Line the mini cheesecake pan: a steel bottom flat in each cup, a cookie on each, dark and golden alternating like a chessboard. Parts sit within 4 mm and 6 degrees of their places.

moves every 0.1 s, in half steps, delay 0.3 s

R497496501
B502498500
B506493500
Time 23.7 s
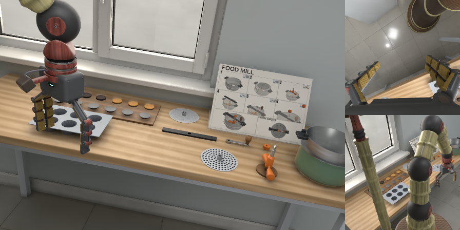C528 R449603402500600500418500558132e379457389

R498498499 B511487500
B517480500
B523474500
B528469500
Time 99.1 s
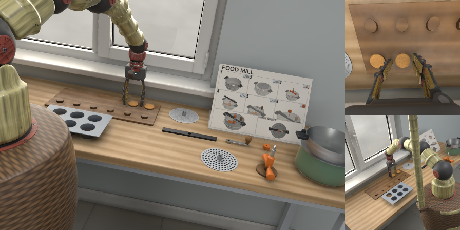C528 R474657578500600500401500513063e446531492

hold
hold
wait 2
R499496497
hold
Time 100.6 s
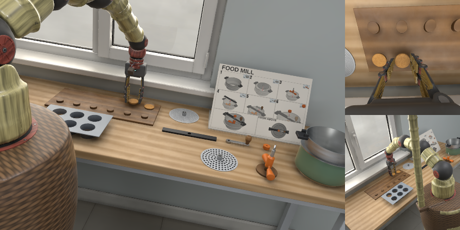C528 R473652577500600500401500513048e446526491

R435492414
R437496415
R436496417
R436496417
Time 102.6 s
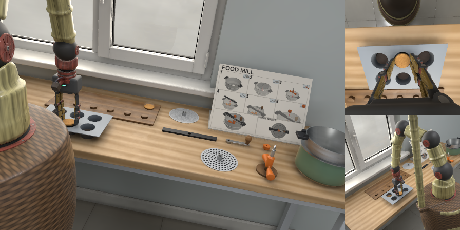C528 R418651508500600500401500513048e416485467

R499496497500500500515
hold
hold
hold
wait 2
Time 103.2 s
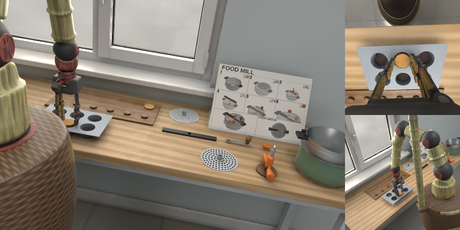C528 R418651508500600500401500513048e416485467

hold
hold
R504492501
R509482504
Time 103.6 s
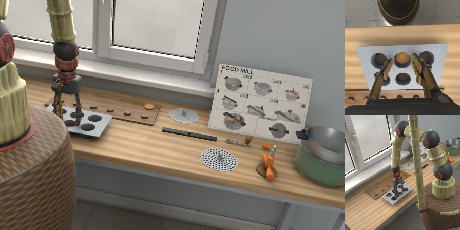C528 R418651508500600500401500513063e416485467

R520476516
R537478531
R556484546
R570490560
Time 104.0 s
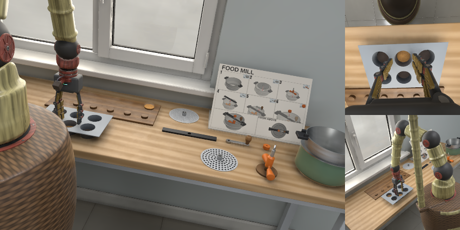C528 R420648510500600500401500513063e418484466

R579494569
R582496568
R582496568
R579494569
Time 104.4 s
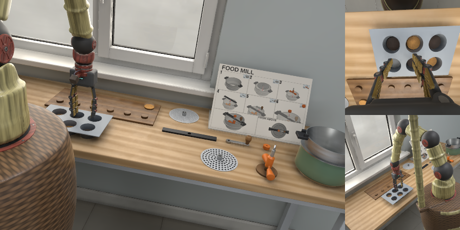C528 R434646523499600499401500513063e426487470

R579496569
R579496569
R582498568
R581496570
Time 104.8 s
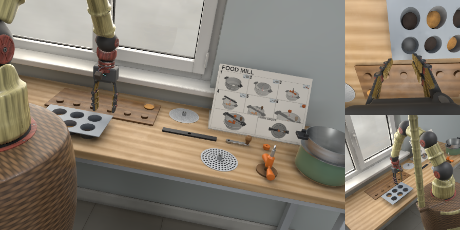C528 R452646538499600499401500513063e436494475

R579496569
R579496569
R580498567
R582500568
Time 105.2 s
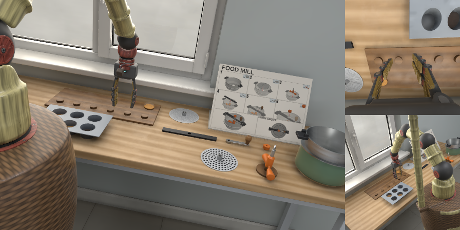C528 R470646554499600499401500513063e445505481

R573506563
R561516552
R543522537
R524522519
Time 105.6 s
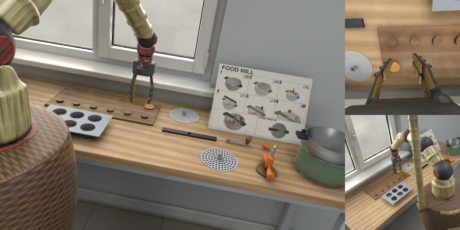C528 R487647569499600499401500513063e453521487

R508516506
R501508498
hold
hold
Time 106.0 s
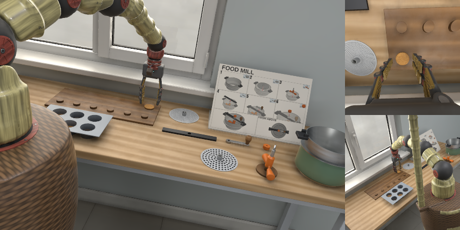C528 R493652575500600499401500513063e456531489

R499510497
R499520497
R499520494
R499506497
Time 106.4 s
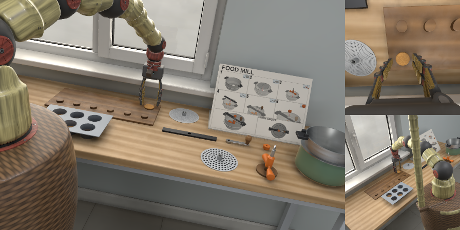C528 R494654575500600500401500513063e456534489

hold
R501496496
R501496496
hold
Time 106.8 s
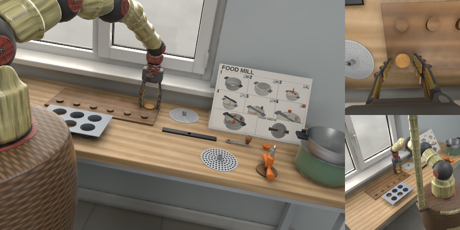C528 R493657575500600500401500513063e456536490

R499496497502500501483
hold
hold
hold
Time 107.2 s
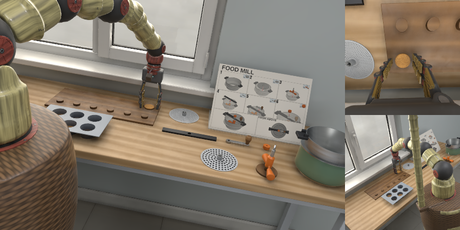C528 R493657575500600500401500513063e457536490

hold
hold
R501494496
R501484496
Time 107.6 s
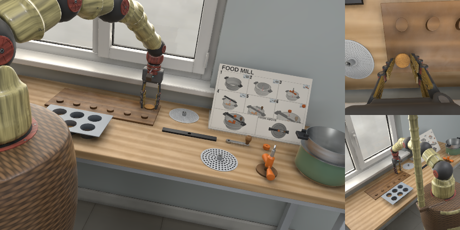C528 R493657575500600500401500513048e457536490

R497470493
R489454488
R479446478
R459454457
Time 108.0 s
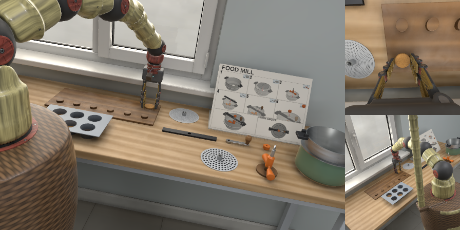C528 R494656575500600500401500513048e457535489

R440466439
R428480428498500499500
R428490428
R428496428
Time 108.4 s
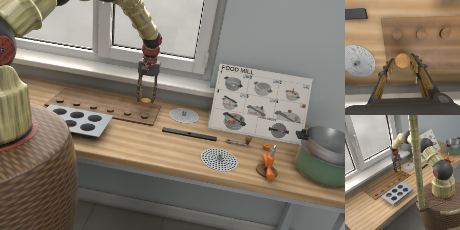C528 R485646567500600501401500513048e452516485

R428496431
R428496428
R428496428
R428496428
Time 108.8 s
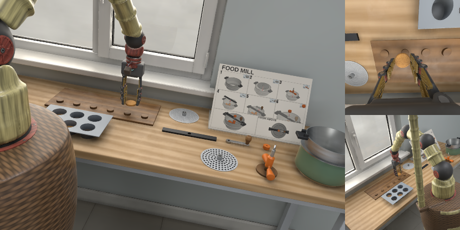C528 R469645552501600501401501513048e444502480

R429496430
R433500432
R437504437
R447510447
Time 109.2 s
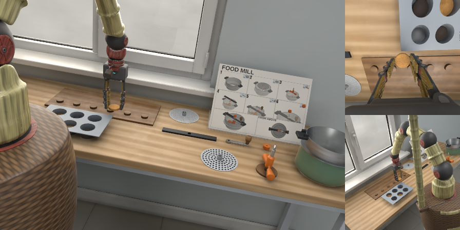C528 R453645537501600501401501513048e436493474

R461514458
R476516471
R487514484
R496510492
